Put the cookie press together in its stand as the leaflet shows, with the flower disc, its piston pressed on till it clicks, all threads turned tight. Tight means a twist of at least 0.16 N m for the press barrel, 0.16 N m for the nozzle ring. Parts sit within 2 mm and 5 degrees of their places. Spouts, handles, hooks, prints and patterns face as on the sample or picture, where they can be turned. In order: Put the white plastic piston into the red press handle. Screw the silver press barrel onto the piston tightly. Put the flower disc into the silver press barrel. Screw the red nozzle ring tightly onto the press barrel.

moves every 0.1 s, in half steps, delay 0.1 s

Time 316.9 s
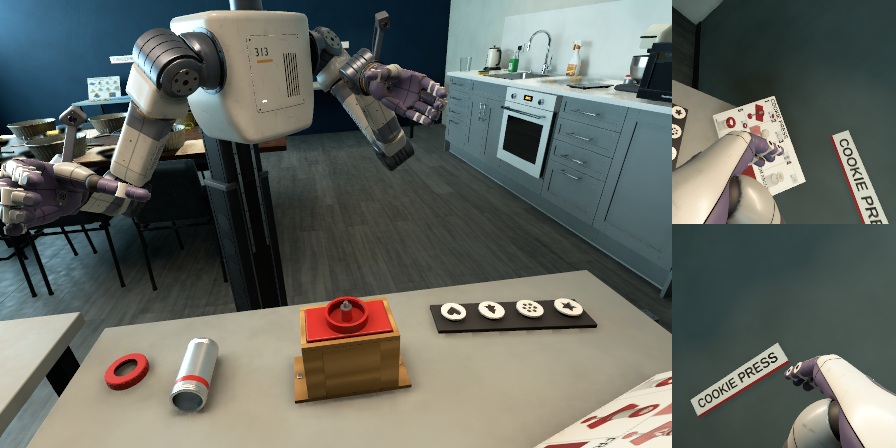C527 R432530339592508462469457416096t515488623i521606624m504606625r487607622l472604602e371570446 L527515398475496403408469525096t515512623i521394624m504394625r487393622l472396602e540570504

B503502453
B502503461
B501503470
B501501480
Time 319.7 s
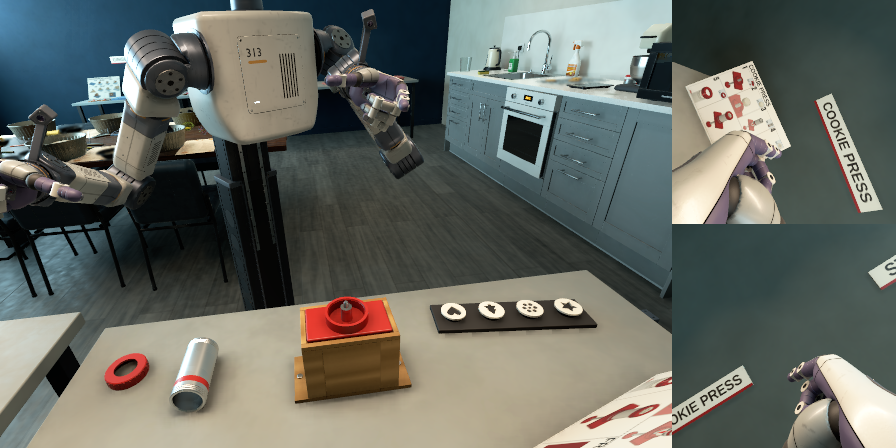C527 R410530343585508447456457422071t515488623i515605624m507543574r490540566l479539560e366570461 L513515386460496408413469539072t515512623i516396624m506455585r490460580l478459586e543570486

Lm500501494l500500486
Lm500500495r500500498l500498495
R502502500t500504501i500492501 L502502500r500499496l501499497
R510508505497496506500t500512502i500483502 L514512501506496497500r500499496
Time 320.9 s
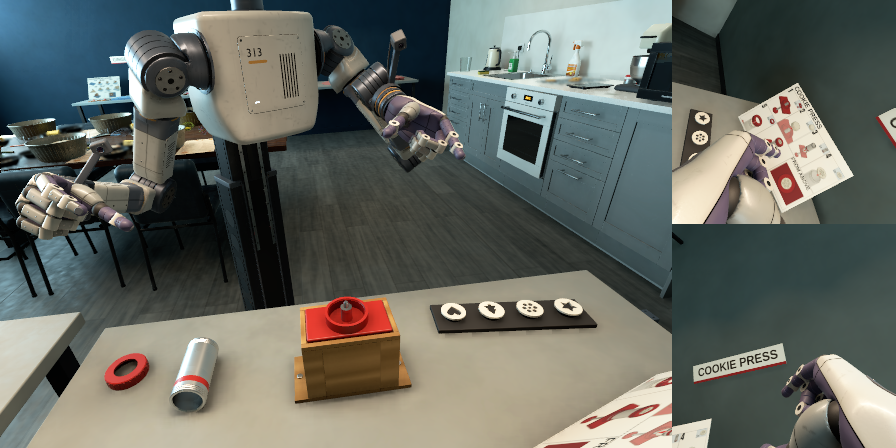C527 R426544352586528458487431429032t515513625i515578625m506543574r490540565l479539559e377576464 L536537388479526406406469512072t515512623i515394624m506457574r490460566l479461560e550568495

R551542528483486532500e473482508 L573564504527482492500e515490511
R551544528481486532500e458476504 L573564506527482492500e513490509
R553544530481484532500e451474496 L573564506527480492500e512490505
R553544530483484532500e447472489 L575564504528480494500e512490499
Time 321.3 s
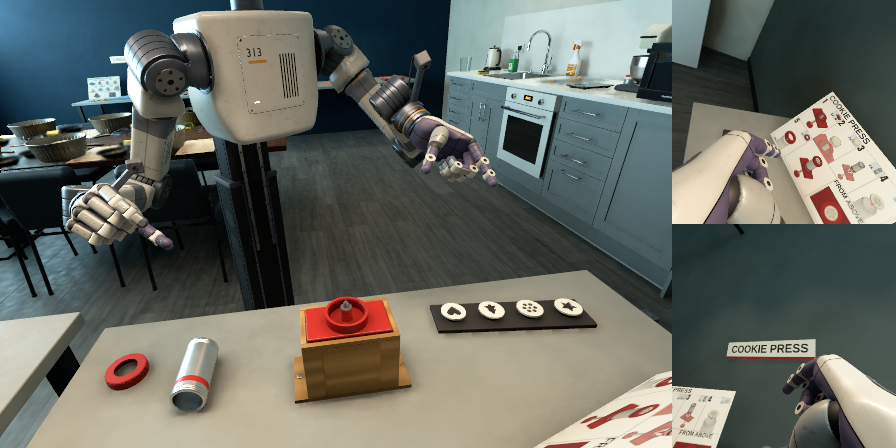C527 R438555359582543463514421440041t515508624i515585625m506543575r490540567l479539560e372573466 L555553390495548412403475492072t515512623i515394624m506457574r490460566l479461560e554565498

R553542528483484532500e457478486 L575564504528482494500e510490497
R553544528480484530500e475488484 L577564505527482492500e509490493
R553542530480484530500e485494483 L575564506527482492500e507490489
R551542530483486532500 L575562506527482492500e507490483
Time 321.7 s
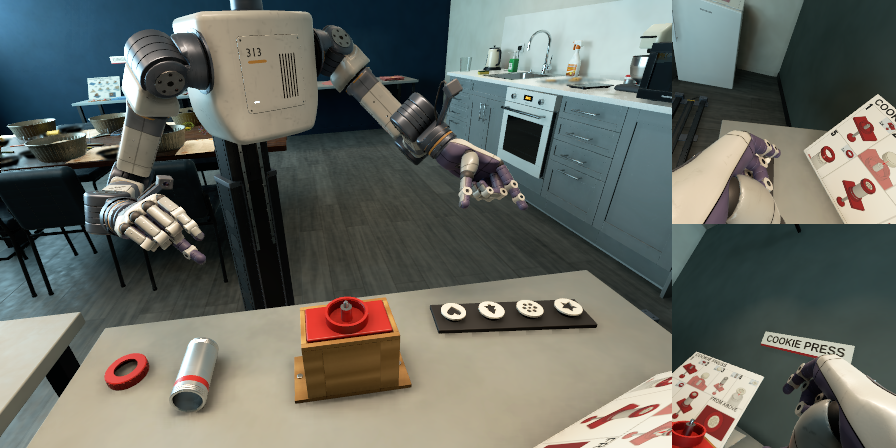C527 R448563364576554465535420452041t515508624i515585625m506543575r490540567l479539560e366570463 L569565391508562422404483477072t515512623i515394624m506457574r490460566l479461560e556564498

R553542530483486532500 L577562505527480492500e506488479
R553544528480484530500 L575558506527482492500
R553544528480484530500 L573550506526484494500
R553546528483484532500 L561540507520486494500
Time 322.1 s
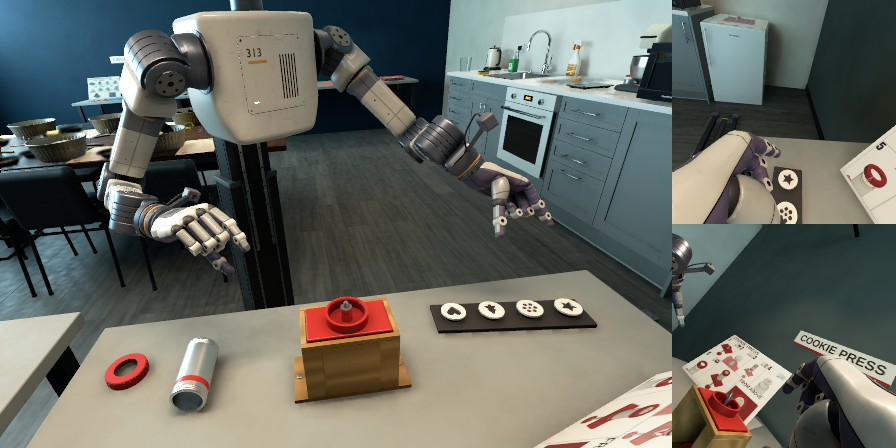C527 R459573370566565464557424468041t515508624i515585625m506543575r490540567l479539560e363569458 L585579393521575437408494462072t515512623i515394624m506457574r490460566l479461560e557562494

R553544530483486532500 L543528506514490495500
R553544530482486530500e533524487 L522516504508494497500
R553544530482484530500e544530496
R553544530483484532500e548530496
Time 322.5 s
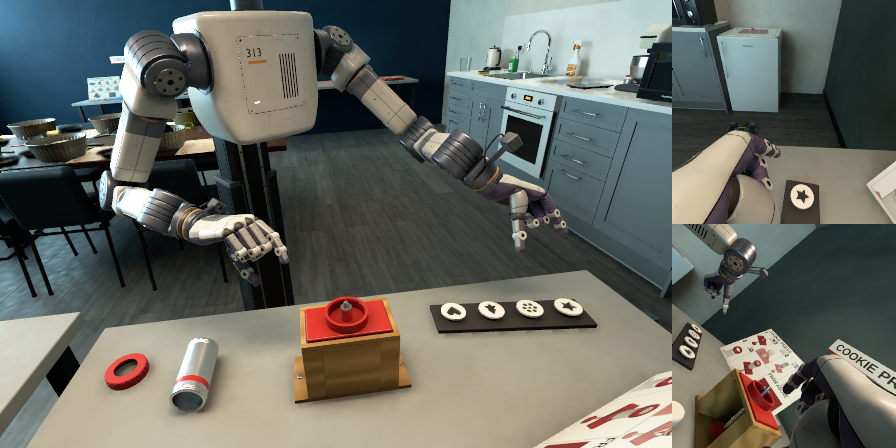C527 R470583376555574461575436484041t515508624i515585625m506543575r490540567l479539560e366572454 L594584394526580446410500456072t515512623i515394624m506457574r490460566l479461560e557560491

R553546528481486532500e550530496
R553546528480486530500e552528498
R553546528482484530500e552526496
R555546529483484532500e543520482
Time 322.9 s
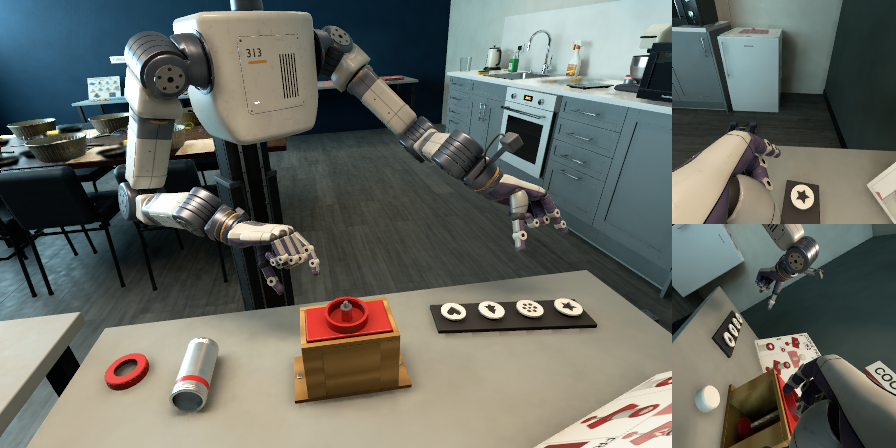C527 R480593382542579456589454501041t515508624i515585625m506543575r490540567l479539560e377579453 L594584394527580446410500456072t515512623i515394624m506457574r490460566l479461560e557560491

R553548528483484532500e536518473
R553550528481484532500e533516465
R552550526480486530500e537516467 L500500500
R550550522482486530500e535514461
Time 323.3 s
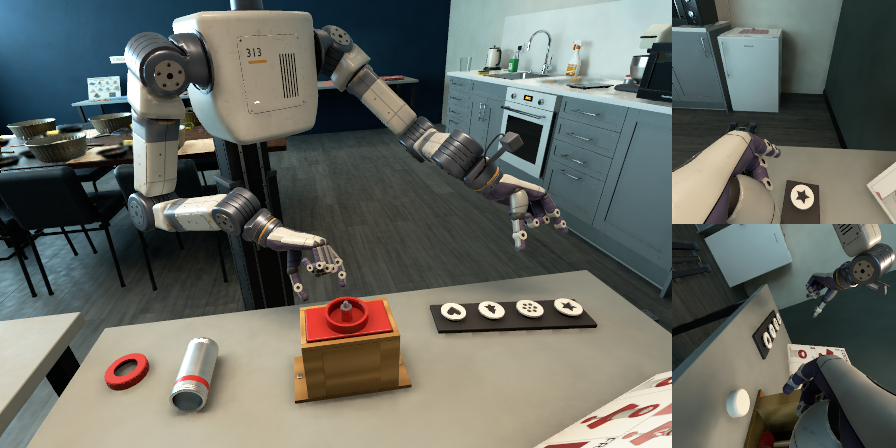C527 R492604388527581448596479517041t515508624i515585625m506543575r490540567l479539560e387583447 L594584394527580446410500456072t515512623i515394624m506457574r490460566l479461560e557560491

R546550520482486528500e539514463
R537542513486488523500e531508463
R527530510491492517500e521504464
R512516505495494508500e508500473
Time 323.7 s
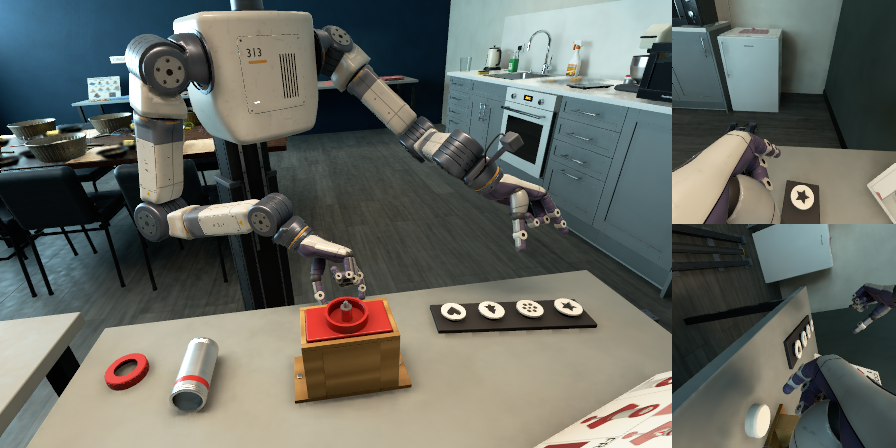C527 R500612391518579442597497526041t515508624i515585625m506543575r490540567l479539560e393585441 L594584394527580446410500456072t515512623i515394624m506457574r490460566l479461560e557560491

Re501500488
R500502500500500500500
hold
hold
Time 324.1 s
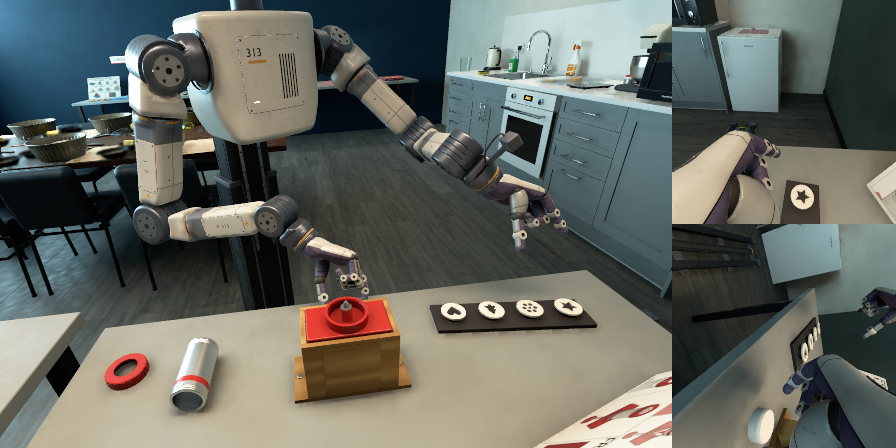C527 R501614391517579441596500527041t515508624i515585625m506543575r490540567l479539560e394586438 L594584394527580446410500456072t515512623i515394624m506457574r490460566l479461560e557560491

R501510486
R504522474
R505530469
R506528475
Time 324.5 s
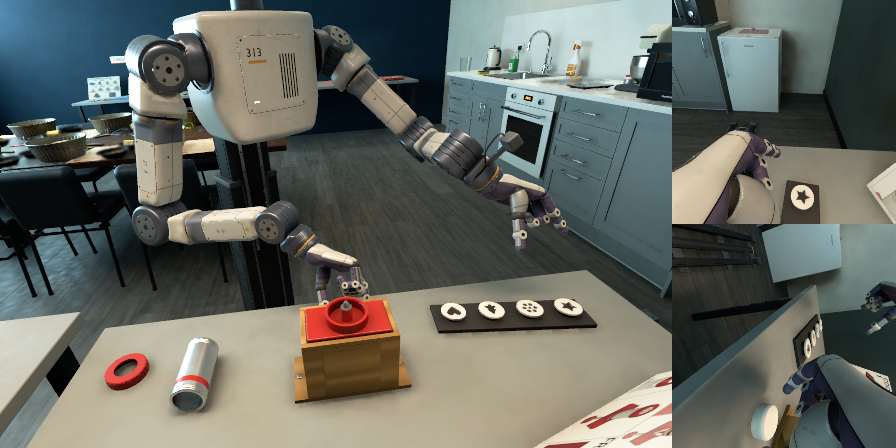C527 R501617388517579441596500527041t515508624i515585625m506543575r490540567l479539560e394586436 L594584394527580446410500456072t515512623i515394624m506457574r490460566l479461560e557560491

R506526479
R505522484t500507500i500494500
R503514490t500513500i500488500
R502506496t500512500i500488500
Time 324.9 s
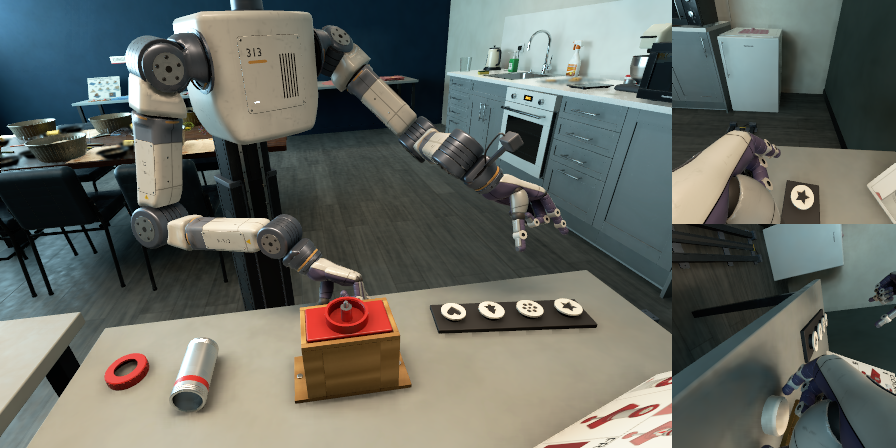C527 R502622384517579441596500527036t515512624i515582625m506543575r490540567l479539560e395585433 L594584394527580446410500456072t515512623i515394624m506457574r490460566l479461560e557560491

Rt500504500i500495500m500500499r500500499l500500499
Rt501519496i502481496m500500497r500500497l500500498
Rt504535488i505466487l501500497
Rt505544481i507458480m500500497r500500497
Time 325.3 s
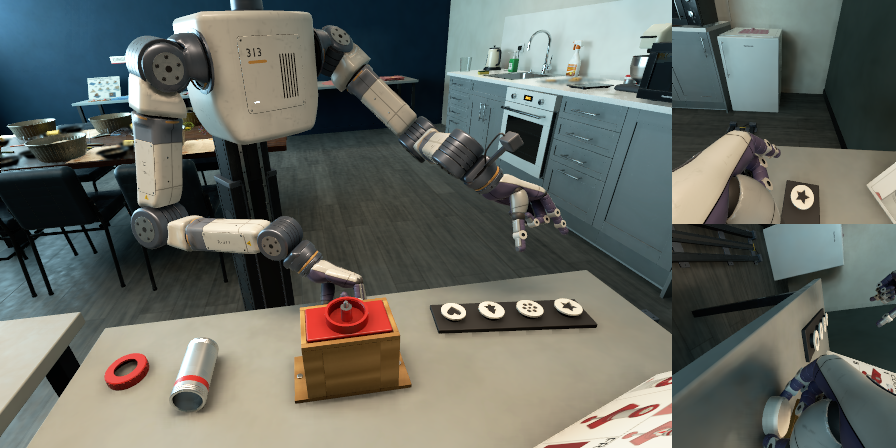C527 R502622383517579441596500527021t515522624i516572625m506543573r490540565l478539559e396585432 L594584394527580446410500456072t515512623i515394624m506457574r490460566l479461560e557560491

Rt504539484i503461483m500500497r500500497l501501497
Rt506539485m500500497r500500497
Rt507532489i503468488m500500497r500500497l500500498
Rt505524493i502475493m500500497r500500497l500500498
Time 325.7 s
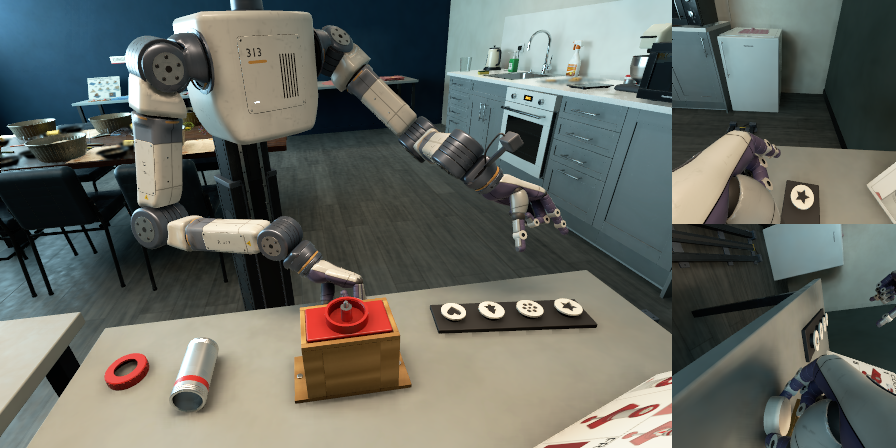C527 R502623383517579441596500527019t514523624i516571625m506543569r490540561l479540555e396585432 L594584394526580446410500456072t515512623i515394624m506457574r490460566l479461560e557560491

R500488504t504517496i502484496m500500497l500500498
R499466508500498500500t501509498i501491498m500500497r500501497l500501498
R497438512500496500500t500506499i501493499m500500497l500501498
R497412512502494498500t499505499i500494499m500501498
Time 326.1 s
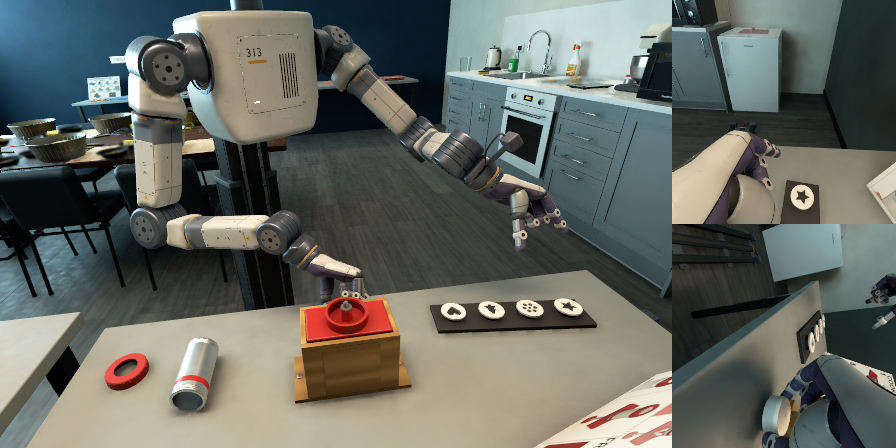C527 R502618384518579441596500528021t517522624i515573625m506543565r490541558l479540553e395585432 L594584394526580446410500456072t515512623i515394624m506457574r490460566l479461560e557560491

R497398508502494498500t499508499i501491499r499501499l500501499e504496474
R496390500502492498500t500515497i502485497r499502499e511496463
R495394486502492498500t501520495i503481495e516494448
R495396470502492498500t501518496i503482496m500501499e520490434
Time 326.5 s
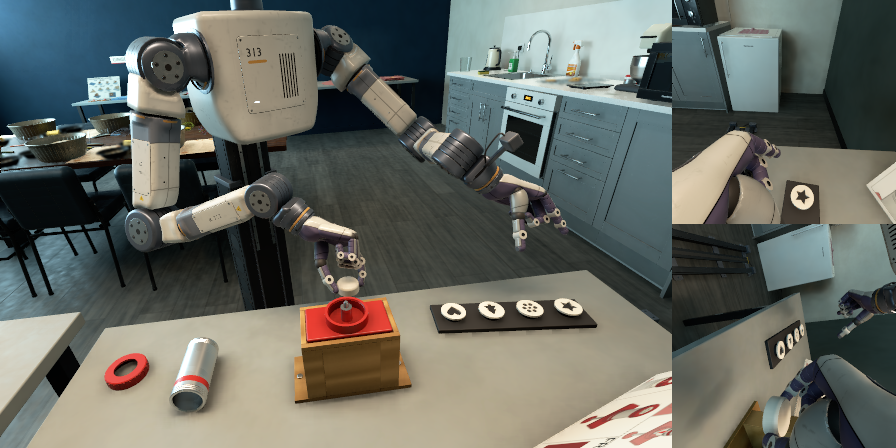C527 R502596386522579443594498533021t516522624i515572625m506544564r490542556l478542551e396585427 L594584394527580446410500456072t515512623i515394624m506457574r490460566l479461560e557560491

R496408450502492498500t501518496e523482422
R496426430502490500500e519474416
R496450412502490500500e509470421
R498480402502492498500t500516496i501483496e500470436
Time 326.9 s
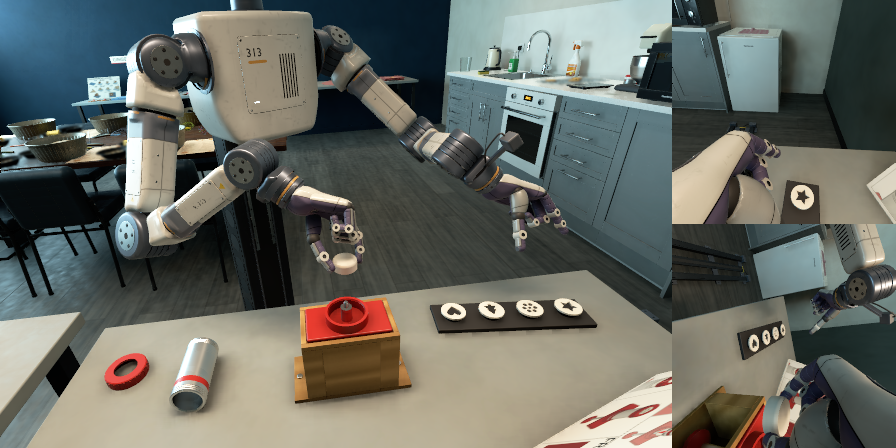C527 R501579374527579445592497539022t516522624i516572625m506545563r490543556l478542551e399581411 L594584394527580446410500456072t515512623i515394624m506457574r490460566l479461560e557560491

R496506412502494498500t500516497i501484497
R496522436500496498500t501515497i502485497
R499524466500496498500t501514497i502485497
R501514488t501512498i502488497
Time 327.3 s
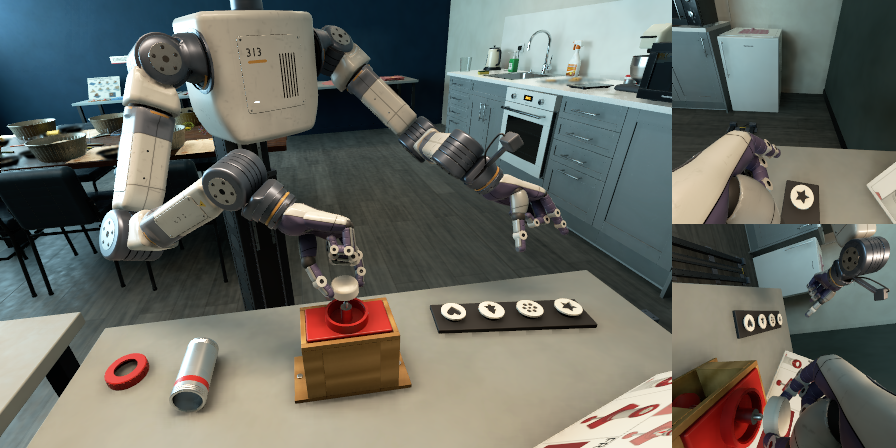C527 R500580358530580447590495543022t515522624i515572626m506545563r490543556l478542551e399576401 L594584394527580446410500456072t515512623i515394624m506457574r490460566l479461560e557560491

Rt501510498i501490498
Rt500508498i501491498
Rt500510498i501490498
R500502502498500500500t500513498i501488498
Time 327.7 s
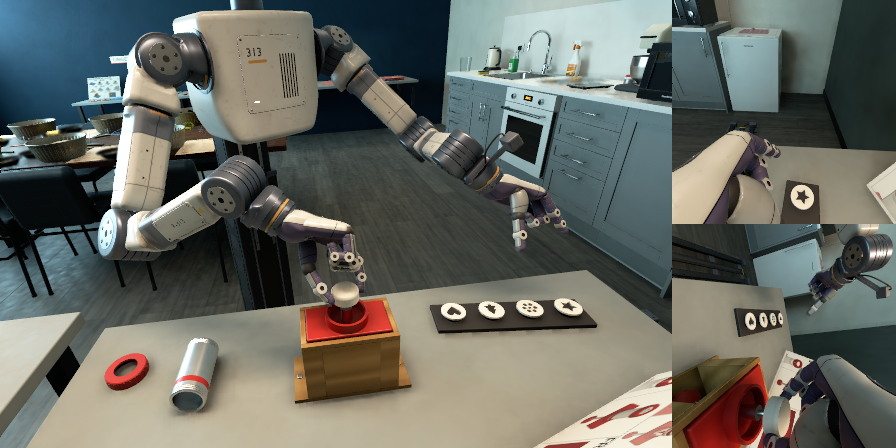C527 R500581357531579448590495544022t515521624i515572625m506545563r490543556l478542551e398576401 L594584394526580446410500456072t515512623i515394624m506457574r490460566l479461560e557560491

R502508502494500503500t501516497i502485497
R502512502494500505500t502517496i502484496
R502516502t501514497i501485497
R500516502t501513498i501487497
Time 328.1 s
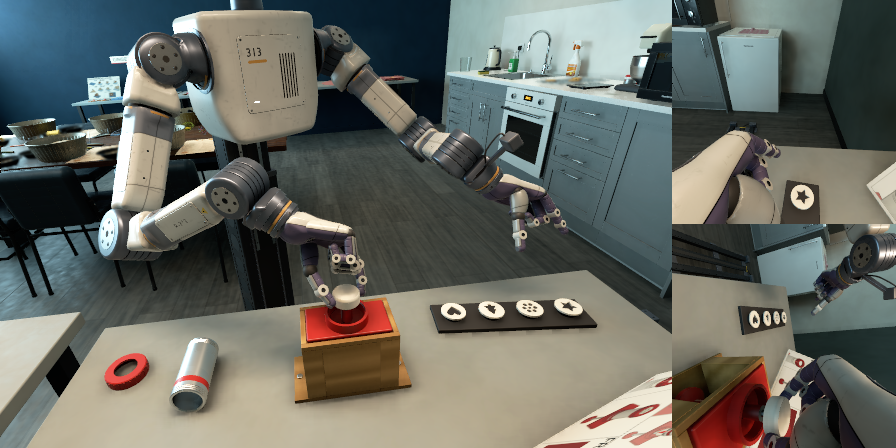C527 R501583358529578445590498544022t515522624i516572625m506545563r490543556l478542551e398576401 L594584394526580446410500456072t515512623i515394624m506457574r490460566l479461560e557560491

R500514500t501512498
R500510500t500506499i501494499
R500506500t500501500i501500500
Rt500498500i500502500
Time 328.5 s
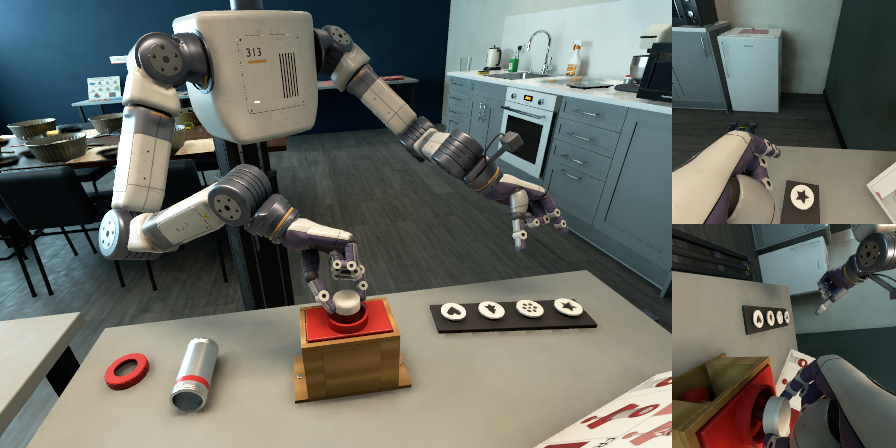C527 R501585358529578445590498544023t515521624i515573625m506545563r490543556l478542551e398576402 L594584394527580446410500456072t515512623i515394624m506457574r490460566l479461560e557560491

Rt500496500i500504500
Rt501492500i500508500m500499503r500499502l500499501
Rm500499506r500499504l500498504
Rt500495500r500499503l500499503
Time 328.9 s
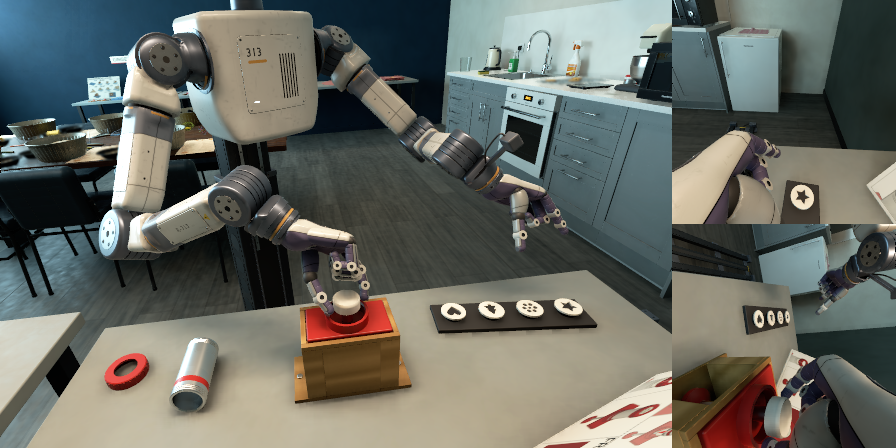C527 R501586358529579445590498544031t515515625i515579625m506545564r490542557l478541552e398576402 L594584394526580446410500456072t515512623i515394624m506457574r490460566l479461560e557560491

R500500500i500501500m500500506r500499506l501499506
Rm500500505l501499504
R500498500502502500500m500499505r500499505l501499504
R500492498506504501500r500500502
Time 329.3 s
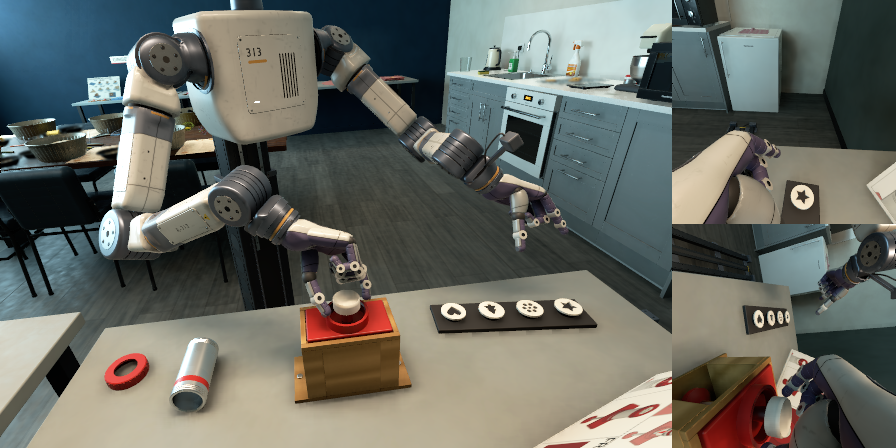C527 R501586358529579445590498544036t515512624i515581625m506544572r490541564l479539558e398576402 L594584394526580446410500456072t515512623i515394624m506457574r490460566l479461560e557560491

R500484498510508503500r500500502
R502478498514510505500r500500501
R502478498514508505500
R500482498512506503500
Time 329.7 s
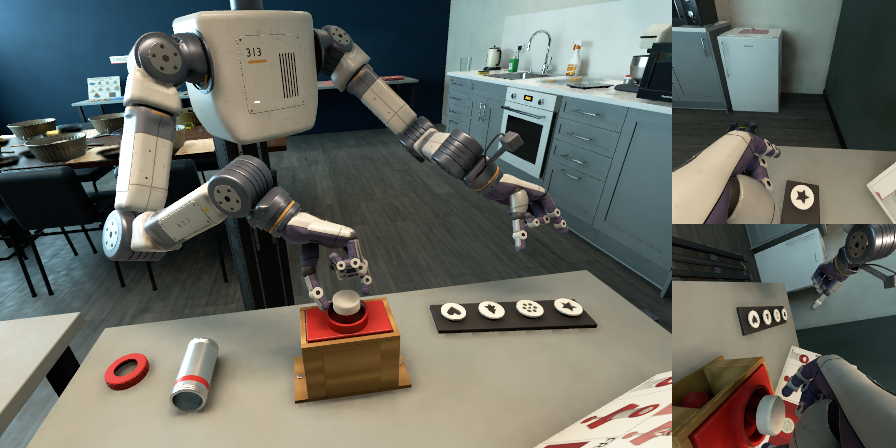C527 R501582358524583450592496539035t515512624i515581625m506543574r490540566l479539559e400576401 L594584394527580446410500456072t515512623i515394624m506457574r490460566l479461560e557560491

R500490498510508503500t500512500i500488500
R500494498512508503500
R502498498516510505500t500511500i500488500
R504498496523514506500t500510500i500489500e532502493
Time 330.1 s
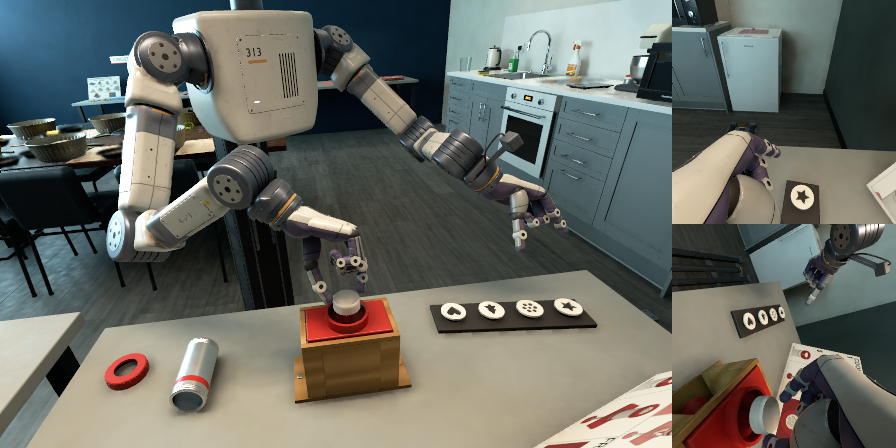C527 R500581357520588457594495533020t515522625i515571626m506543574r490540566l479539559e404575399 L594584394527580446410500456072t515512623i515394624m506457574r490460566l479461560e557560491

R504498498527518508500t500509500i500495500
R504498496529518510500t500504500i500495500
R502498496529518510500
R502498496529518510500t500507497i501489497m500500499r500500499l500500499
